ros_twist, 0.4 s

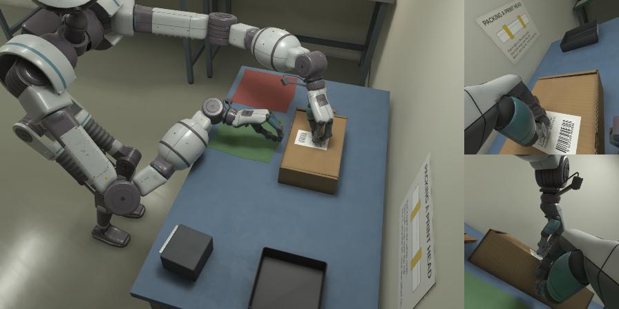R 847 33 912, 70 -1 -72, 72 -2 70, 3, tips 22 46 152, 30 69 154, 6 70 154. L 988 31 954, 4 -6 -100, -64 76 -7, 0, tips 21 -51 152, 30 -65 155, 6 -63 154. Base. Camera 997 -1006 1939, -20 65 -74, 96 29 0

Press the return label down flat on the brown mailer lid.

right_twist: {linear: {x: -0.003, y: 0.000, z: -0.029}, angular: {x: -0.01, y: 0.03, z: 0.00}}
right_gripper: {position: 0.004}
right_thumb: {thumb_x: -0.001, thumb_y: -0.003, thumb_z: 0.004}
right_index: {index_x: -0.001, index_y: 0.004, index_z: 0.002}
right_middle: {middle_x: 0.000, middle_y: 0.002, middle_z: 0.001}
left_twist: {linear: {x: -0.012, y: -0.001, z: 0.021}, angular: {x: 0.00, y: 0.00, z: 0.00}}
left_gripper: {position: 0.000}
left_thumb: {thumb_x: -0.001, thumb_y: 0.006, thumb_z: 0.001}
left_index: {index_x: 0.000, index_y: 0.000, index_z: 0.000}
left_middle: {middle_x: 0.000, middle_y: 0.002, middle_z: -0.003}
cmd_vel: {linear: {x: 0.000, y: 0.000}, angular: {z: 0.000}}
